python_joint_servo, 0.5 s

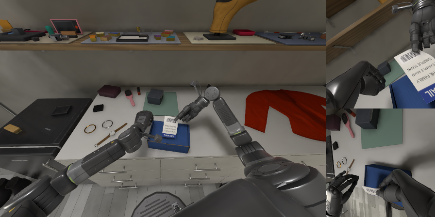R joints 19 41 2 102 85 -99 80, 405 -249 956, -23 93 -28, 51 -13 -85, 0, tips 15 45 125, 17 54 126, 6 45 63, -10 43 56, -22 42 51. L joints 50 15 -75 107 -4 -57 63, 470 -124 929, 42 -33 -85, -73 43 -53, 0, tips 15 -42 124, 22 -52 125, 4 -49 125, -12 -51 122, -28 -85 109. Torso joints 316. Base. Head -22 43. Camera 80 -34 1411, 66 -28 -70, -38 -92 1
right.servo_j([0.326, 0.724, 0.036, 1.782, 1.486, -1.728, 1.404])
right.gripper.move(0.000)
right.move_thumb(0.015, 0.045, 0.125)
right.move_index(0.017, 0.054, 0.126)
right.move_middle(0.006, 0.045, 0.063)
right.move_ring(-0.010, 0.043, 0.056)
right.move_little(-0.022, 0.042, 0.051)
left.servo_j([0.868, 0.269, -1.304, 1.864, -0.061, -0.999, 1.094])
left.gripper.move(0.000)
left.move_thumb(0.015, -0.042, 0.124)
left.move_index(0.022, -0.052, 0.125)
left.move_middle(0.004, -0.049, 0.125)
left.move_ring(-0.012, -0.051, 0.122)
left.move_little(-0.028, -0.085, 0.109)
torso.move(0.316)
base.move(0.000, 0.000, 0.000)
head.move(-0.391, 0.749)

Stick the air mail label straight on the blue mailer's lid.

right.servo_j([0.323, 0.725, -0.011, 1.762, 1.424, -1.721, 1.447])
right.move_thumb(0.019, 0.061, 0.118)
right.move_index(0.020, 0.036, 0.118)
right.move_middle(0.006, 0.044, 0.063)
right.move_little(-0.021, 0.042, 0.051)
left.servo_j([0.795, 0.168, -1.347, 1.920, -0.175, -1.138, 1.105])
left.move_thumb(0.016, -0.044, 0.122)
left.move_index(0.021, -0.049, 0.125)
